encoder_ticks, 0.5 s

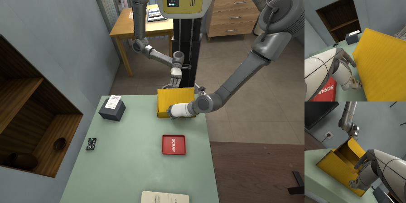R joints 6 15 -74 94 -73 -68 87, 441 41 63, 69 -2 -73, 72 20 67, 25, tips 14 24 134, 16 82 136, 7 48 80, -11 43 71. L joints 77 39 -127 78 20 26 70, 597 84 60, -23 -16 -96, -31 95 -8, 31, tips 13 -18 134, 16 -83 135, 7 -47 80, -11 -44 71. Torso joints 849. Base. Camera 988 182 715, -53 -31 -79, -33 93 -14
2119,2219,1204,3115,1220,1277,3035,25,14,24,134,16,82,136,7,48,80,-11,43,71,2919,2491,601,2936,2275,2342,2847,31,13,-18,134,16,-83,135,7,-47,80,-11,-44,71,849,0,0,2048

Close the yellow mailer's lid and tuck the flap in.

2119,2219,1203,3110,1219,1278,3039,23,14,24,134,16,77,136,7,47,80,-11,44,71,2918,2491,602,2936,2275,2342,2847,31,13,-17,134,16,-83,136,7,-47,79,-11,-44,71,849,0,0,2048
